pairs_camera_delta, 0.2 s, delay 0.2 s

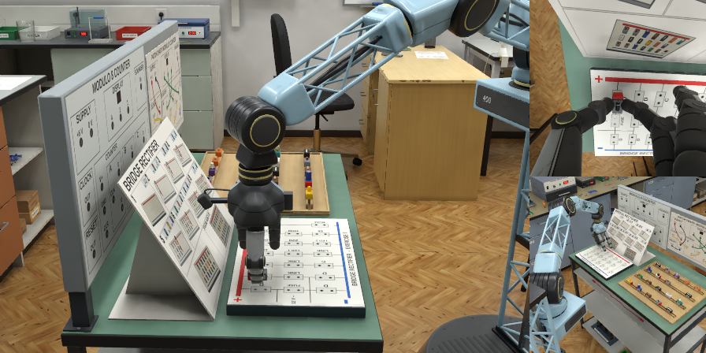R -14 167 1135, 1 92 39, 4 -39 92, 10, tips 0 -18 174, 30 100 175, 0 16 177, -30 100 175. Camera 630, -1 -94 -35

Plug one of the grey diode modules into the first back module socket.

position x=+5 y=+5 z=+1 rotation rx=-0.6 ry=+0.3 rz=+0.6 grip=-10 thumb thumb_x=+0 thumb_y=+34 thumb_z=-19 index index_x=+0 index_y=+0 index_z=+0 middle middle_x=+0 middle_y=-50 middle_z=-35 ring ring_x=+0 ring_y=+0 ring_z=+0
